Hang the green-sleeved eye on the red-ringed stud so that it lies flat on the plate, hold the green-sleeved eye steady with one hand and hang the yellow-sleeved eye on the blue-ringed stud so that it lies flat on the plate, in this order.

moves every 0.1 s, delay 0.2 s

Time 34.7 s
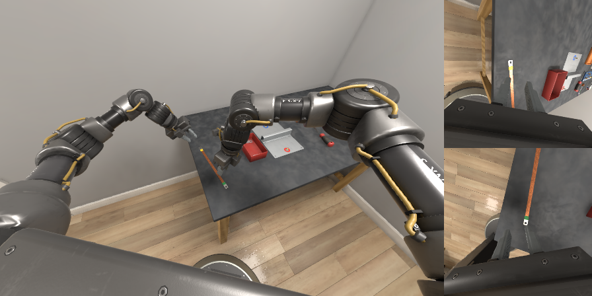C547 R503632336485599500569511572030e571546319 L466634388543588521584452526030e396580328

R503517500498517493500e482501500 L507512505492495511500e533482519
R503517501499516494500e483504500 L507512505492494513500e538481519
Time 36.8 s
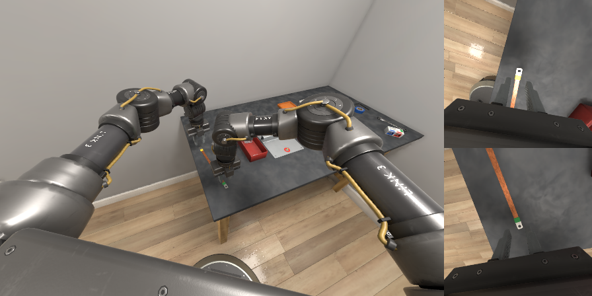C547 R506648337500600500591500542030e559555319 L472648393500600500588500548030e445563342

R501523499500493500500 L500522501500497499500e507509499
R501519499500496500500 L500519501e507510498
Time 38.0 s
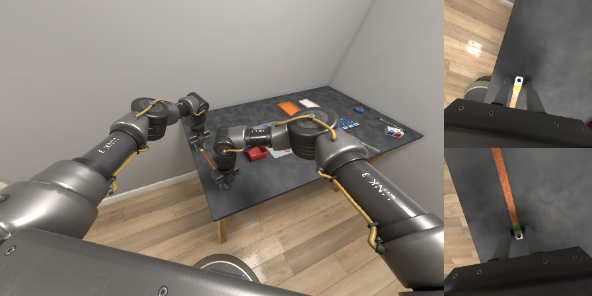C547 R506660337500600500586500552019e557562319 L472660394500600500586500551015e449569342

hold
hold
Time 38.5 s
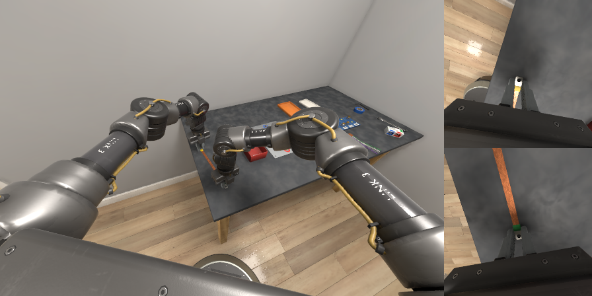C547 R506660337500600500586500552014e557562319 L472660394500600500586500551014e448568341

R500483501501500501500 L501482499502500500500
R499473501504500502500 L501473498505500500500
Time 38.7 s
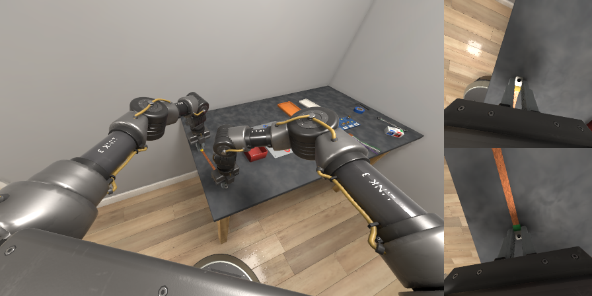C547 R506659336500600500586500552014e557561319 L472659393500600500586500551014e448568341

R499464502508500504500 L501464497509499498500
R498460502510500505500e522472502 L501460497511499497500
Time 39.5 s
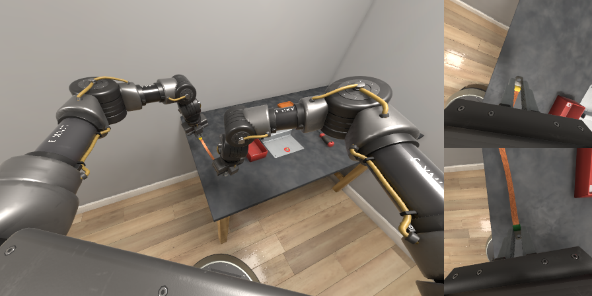C547 R505633338488597522586499552014e570544319 L473632392506596527584481551014e420552341

hold
L500499500501500500500
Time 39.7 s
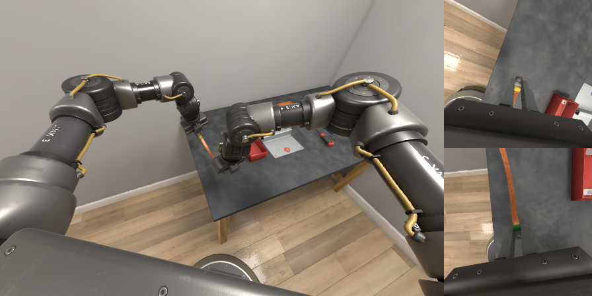C547 R505630338486596525586499552014e571542319 L473630392507595529584479550014e419552340

R500500500
hold
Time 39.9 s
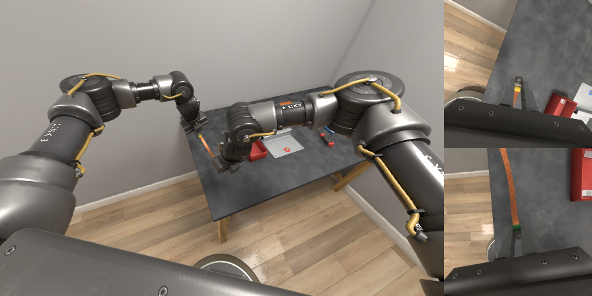C547 R505630338486596525586499552014e571542319 L473630392507595530584478550014e418551340

hold
hold
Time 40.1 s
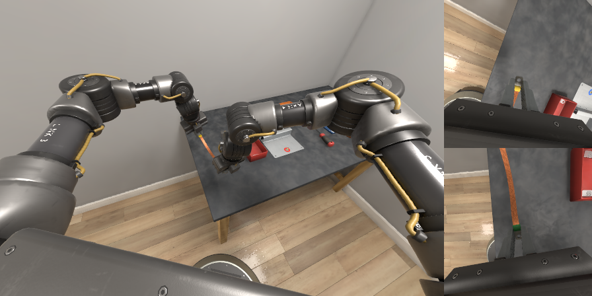C547 R505630338486596525586499552014e571542319 L473630392507595530584478550014e418551340

B500500498
B500500493
B500500486
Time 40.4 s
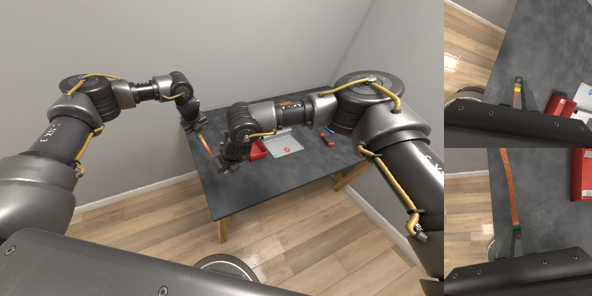C547 R505630338486596525586499552014e571542319 L473630392507595530584478550014e418551340

B500500480
B500500473
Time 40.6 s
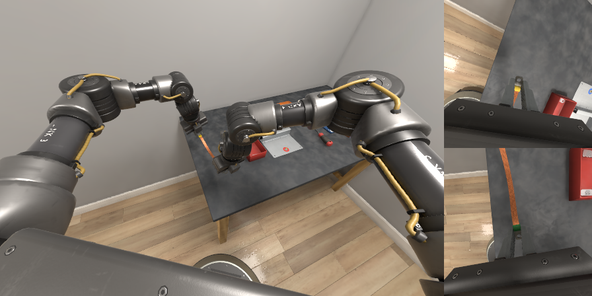C547 R505630338486596525586499552014e572542319 L473630392507595530584478550014e419551340

L502499500 B500500467
B500500462
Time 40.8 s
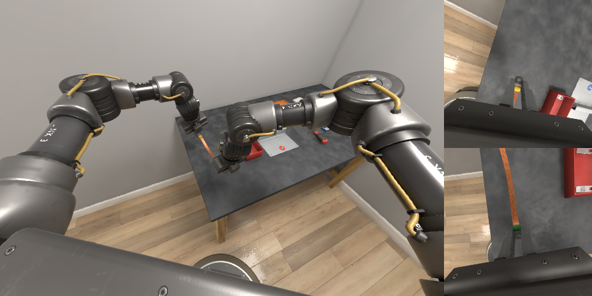C547 R505630338486596525586499552014e571542319 L473630392507595530584478550014e418551340

R501500500 B500500456
B500500451
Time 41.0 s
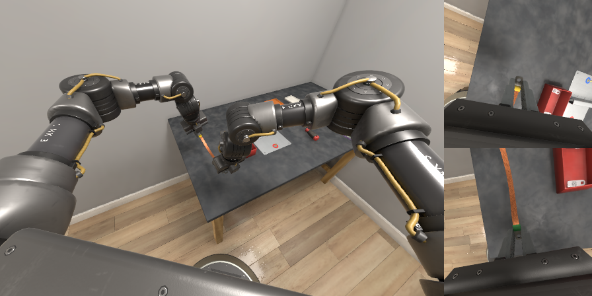C547 R505630338486596525586499552014e571542319 L474630392507595530584478550014e419551340

B500500446
R501500499 B501500440
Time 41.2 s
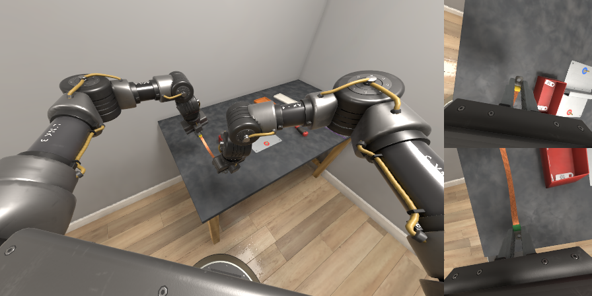C547 R505630338486596525586499552014e572542319 L474630392507595530584478550014e419551340

L501500499 B501500436
B501500432
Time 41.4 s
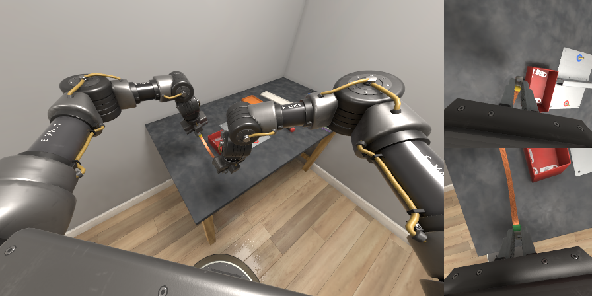C547 R505630338486596525586499552014e572542319 L474630392507595530584478550014e419551340

R501499500 L501500500 B501500428
L501499500 B501500424
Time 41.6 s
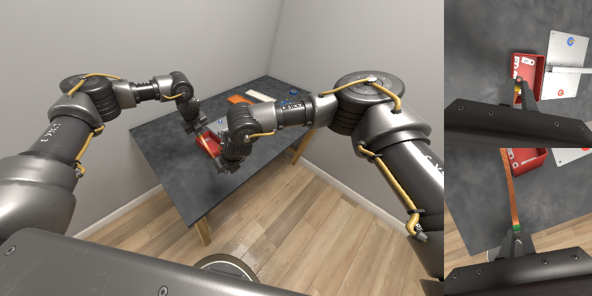C547 R505630338486596525586499552014e572542319 L474630392507595530584478550014e419551340

B500500422
B500500420
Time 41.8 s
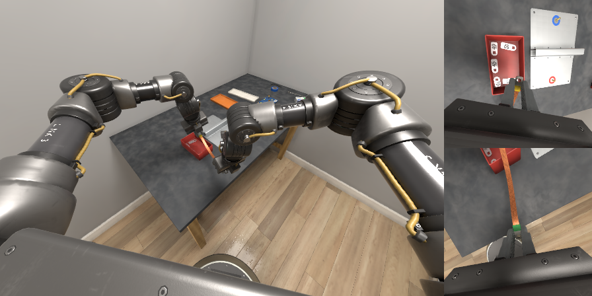C547 R505630338486596525586499552014e572542319 L474630392507595530584478550014e419551340

B501500418
R500500499 B501500416
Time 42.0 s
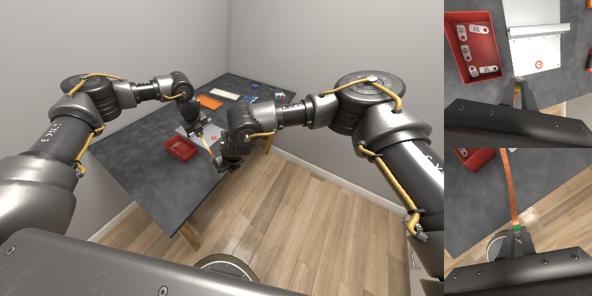C547 R505630338486596525586499552014e572542319 L474630392507595530584478550014e419551340

B501500414
B501500414
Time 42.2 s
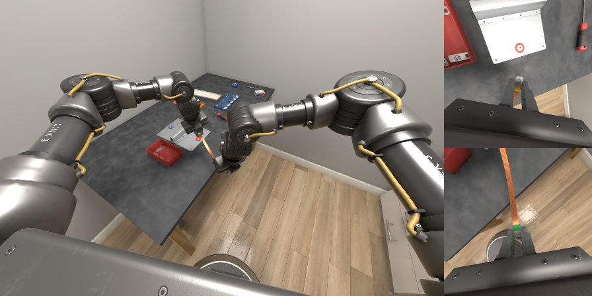C547 R505630338486596525586499552014e572542319 L474630392507595530584478550014e419551340

B501501414
B501501415
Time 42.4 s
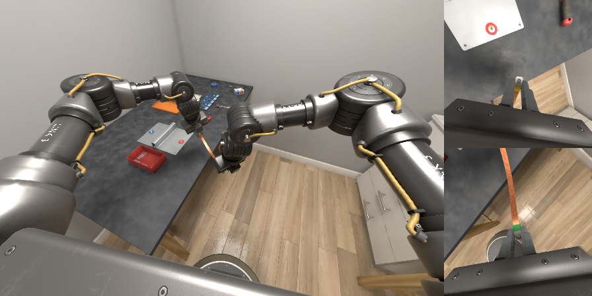C547 R506630338486596525586499552014e572542319 L474630392507595530584478550014e419551340

R500499499501501500500 B501501415
B501501417
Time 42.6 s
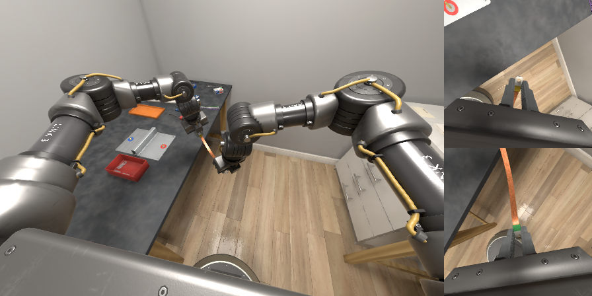C547 R505630338486596525586499552014e568542321 L474630392507595530584478550014e415551337

R500499499500500500500 B501501419
B501501421
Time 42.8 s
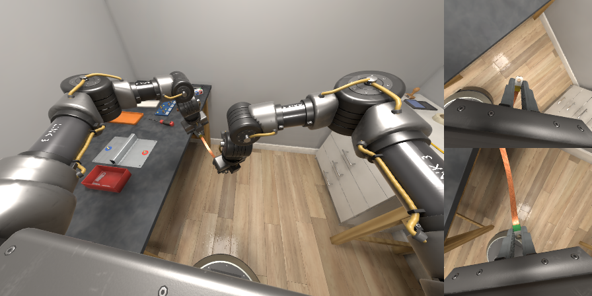C547 R505630338486596526586499551014e572542319 L474630392507595530584478550014e419551340

B501501424
R500500500 B501501428
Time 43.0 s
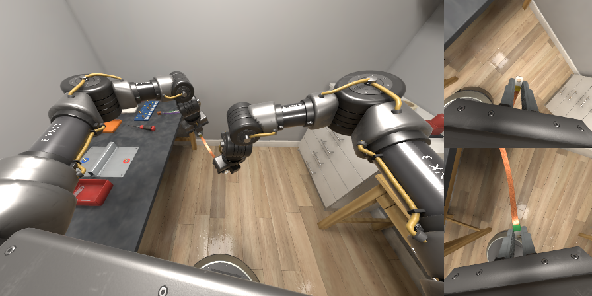C547 R505630338486596525586499551014e569542321 L474630392507595530584478550014e415551338

B501501431
B501501435
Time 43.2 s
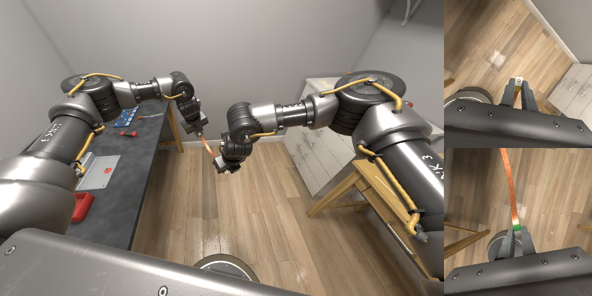C547 R505630338486596525586499551014e569542321 L474630392507595530584478550014e416551338

B501501439
B501501445
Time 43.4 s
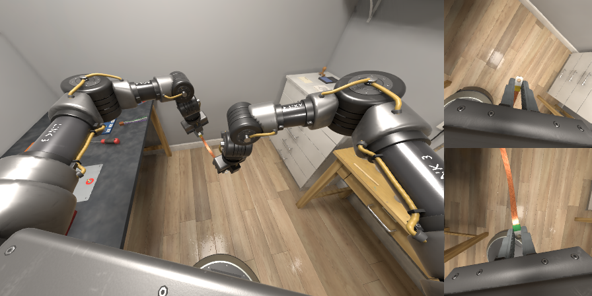C547 R506630338486596525586499551014e572542319 L474630392507595530584478550014e419551340

L499500499 B501501449
B501501454
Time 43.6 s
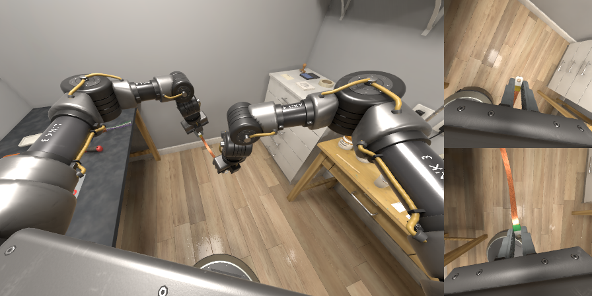C547 R505630338486596525586499551014e572542319 L474630392507595530584478550014e419551340

R499500499 B501501460
L499499500 B501501466
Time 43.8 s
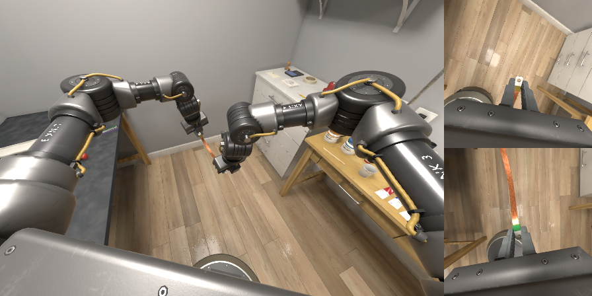C547 R505630338486596525586499551014e570542320 L474630392507595530584478550014e417551339

B501501472
R499499500 B500501479
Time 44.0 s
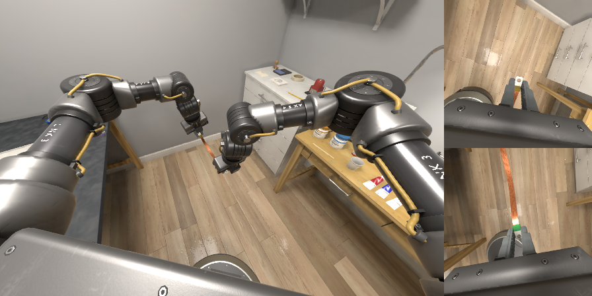C547 R505630338486596525586499551014e570542320 L474630392507595530584478550014e417551339

L499500500 B500501485
R498499500 L498500499 B501501492
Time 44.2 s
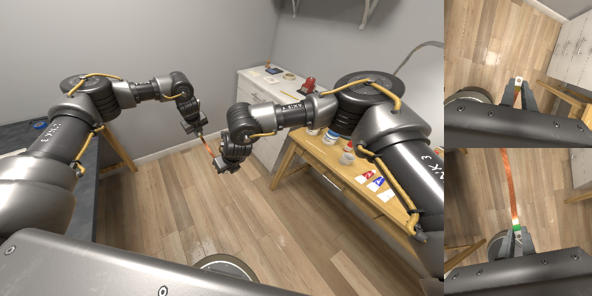C547 R505630338486596525586499551014e571542319 L474630392507595530584478550014e418551340

B501501498
B502501504
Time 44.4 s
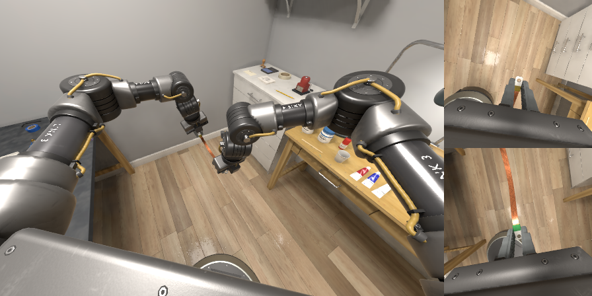C547 R505630338486596525586499551014e571542319 L473630392507595530584478550014e418551340

R500500500 B505501510
B509501516
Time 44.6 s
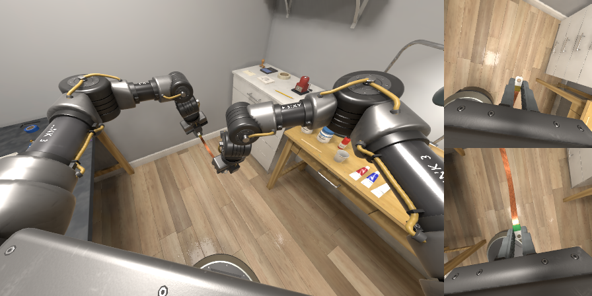C547 R505630338486596525586499551014e571542319 L473630392507595530584478550014e418551340

B512501520
B514502524
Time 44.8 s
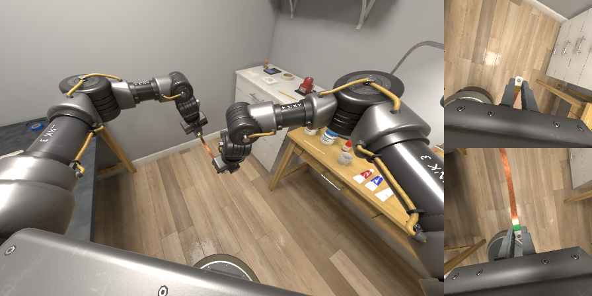C547 R505630338486596525586499551014e571542319 L473630392507595530584478550014e418552341

B517502527
B520502533
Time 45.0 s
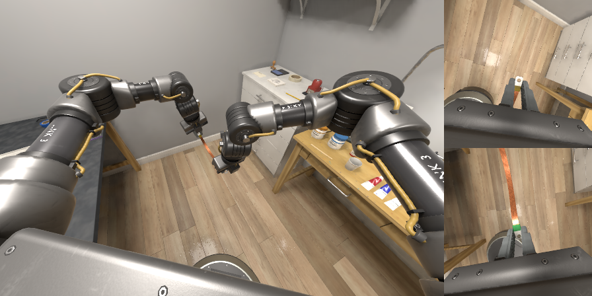C547 R505630338486596525586499551014e572542317 L473630392507595530584478550014e420551340

R499500500 L498500500 B522502535
B524502539
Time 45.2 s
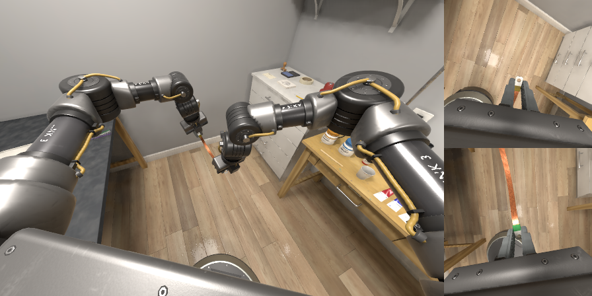C547 R505630338486596525586499551014e573542317 L473630392507595530584478550014e420552341

B527502543
R499500500500499500500 B529501546
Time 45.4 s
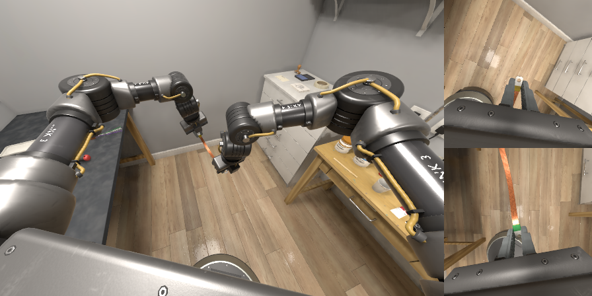C547 R505630338486596525586499551014e573542316 L473630392507595530584478550014e420552340

B531501550
B533502557
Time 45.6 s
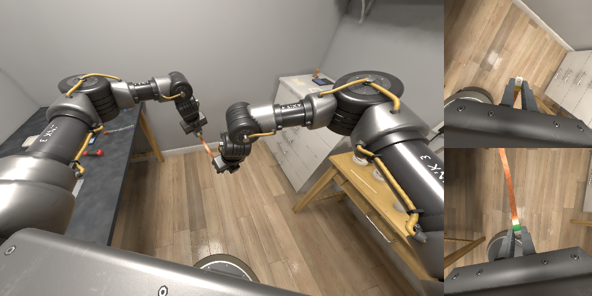C547 R505630338486596525586499552014e571542319 L473630392507595530584478550014e418552340

L499499500500499500500 B535502563
B536502565
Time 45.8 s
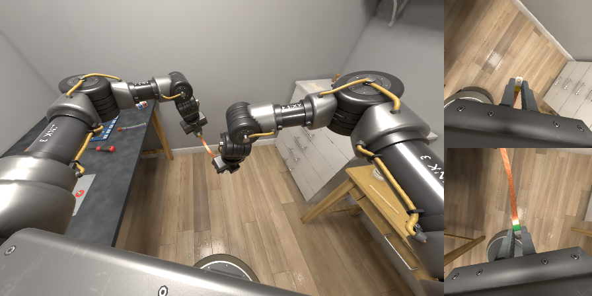C547 R504630338486596525585499552014e571542319 L473630392506595530584478550014e417552340

B537502568
L500500499 B539502572
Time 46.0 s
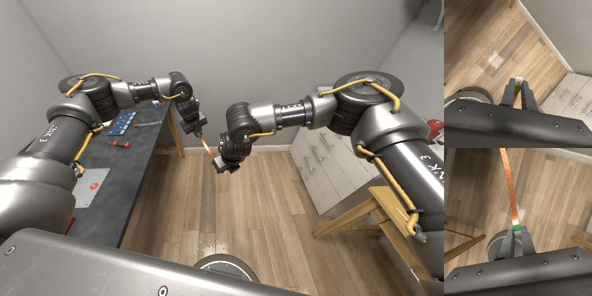C547 R505630338486596525585499552014e574542315 L473630392506595530583478551014e421551340

B540502575
R499500500 B541502578
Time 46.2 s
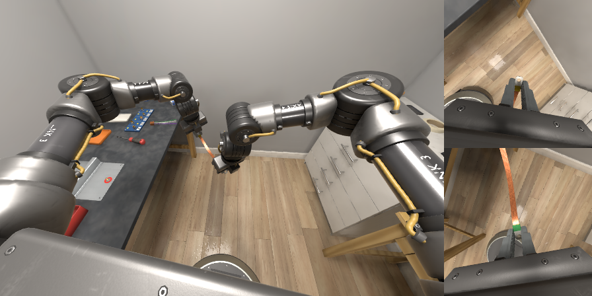C547 R505630338486596525585499552014e571542319 L473630392506595530583478551014e418551340

B541502580
B542502581
